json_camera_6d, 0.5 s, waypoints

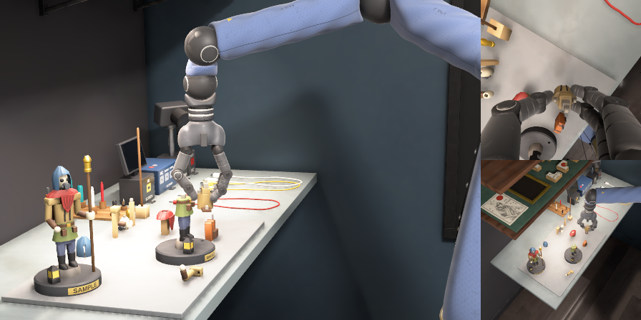R -90 79 1872, 1 98 20, 99 -5 16, 26, tips 0 -24 175, 15 26 177, -15 25 178. Base. Camera 548, -2 -98 -20
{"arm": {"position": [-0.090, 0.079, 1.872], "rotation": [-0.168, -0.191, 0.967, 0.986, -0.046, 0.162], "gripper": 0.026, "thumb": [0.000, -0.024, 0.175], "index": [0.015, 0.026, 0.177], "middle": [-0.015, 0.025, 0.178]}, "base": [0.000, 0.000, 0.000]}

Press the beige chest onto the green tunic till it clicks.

{"arm": {"position": [-0.104, 0.059, 1.794], "rotation": [0.437, -0.169, 0.884, 0.900, 0.067, -0.432], "gripper": 0.011, "thumb": [0.000, 0.013, 0.156], "index": [0.015, -0.005, 0.164], "middle": [-0.015, -0.007, 0.164]}, "base": [0.000, 0.000, 0.000]}
